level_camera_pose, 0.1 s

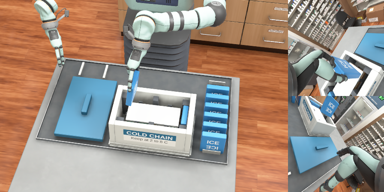R -341 1377 1382, -1 100 0, 29 0 -96, 81, tips 13 -16 101, 17 93 103, 3 95 103. L -33 1300 1199, 7 100 5, 38 -7 92, 46, tips 16 -11 106, 16 -29 61, 2 -110 100. Base. Camera 1579, 0 76 65, 100 0 0
R415844596499600500529500404081t500500500i500500500m500500500 L492825550507600505538493592046t500500500i500500500m500500500 B500500500

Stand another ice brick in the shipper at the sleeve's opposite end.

Ri500501499 L486829547505600505529494595031t500481497m501513506
